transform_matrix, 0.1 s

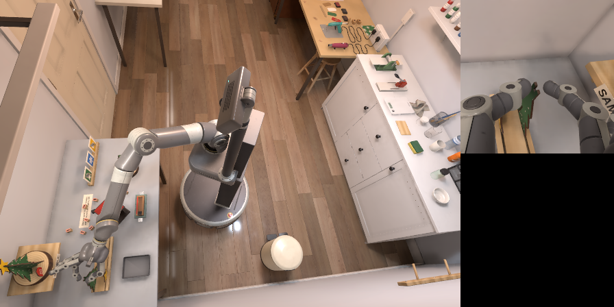R 390 816 185, 11 84 -53, 96 5 28, 16, tips 0 -21 175, 30 124 157, 0 19 178, -30 121 160. Base. Camera -83 646 1477, 3 -45 -89, -95 -30 12
matrix: -0.267 0.957 0.109 0.390 0.539 0.055 0.841 0.816 0.799 0.283 -0.531 0.185; gripper: 0.016; thumb: 0.000 -0.021 0.175; index: 0.030 0.124 0.157; middle: 0.000 0.019 0.178; ring: -0.030 0.121 0.160
base: 0.000 0.000 0.000

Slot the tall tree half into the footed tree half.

matrix: -0.267 0.957 0.109 0.390 0.539 0.054 0.841 0.815 0.799 0.284 -0.530 0.173; gripper: 0.009; thumb: 0.000 -0.017 0.175; middle: 0.000 0.015 0.178; ring: -0.030 0.124 0.157
